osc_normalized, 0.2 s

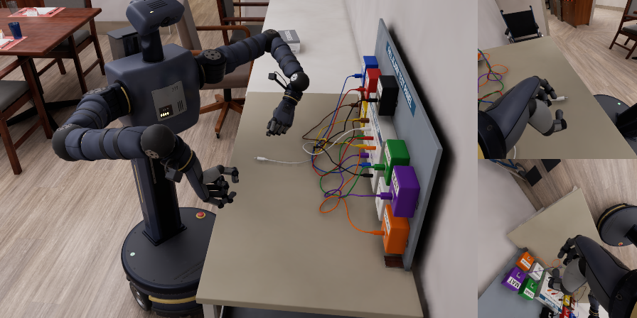R 705 -181 306, 46 86 -23, -9 -21 -97, 14, tips 17 27 106, 17 67 108, 6 44 75, -10 40 66, -21 39 59. L 316 283 89, -38 -33 -86, -66 75 0, 14, tips 17 -26 107, 17 -68 108, 6 -44 74, -10 -40 66, -21 -39 59. Base. Camera 1330 -682 941, -64 52 -57, 65 76 -4

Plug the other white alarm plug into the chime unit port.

[0.004, 0.004, 0.003, 0.000, 0.000, 0.000, 0.71, 0.000, 0.000, 0.000, 0.000, 0.000, 0.000, 0.000, 0.000, 0.000, 0.000, 0.000, 0.000, 0.000, 0.000, 0.000, 0.000, 0.000, 0.000, 0.000, 0.000, 0.000, 0.69, 0.000, 0.000, 0.000, 0.000, 0.000, 0.000, 0.000, 0.000, 0.000, 0.000, 0.000, 0.000, 0.000, 0.000, 0.000, 0.000, 0.000, -0.122]
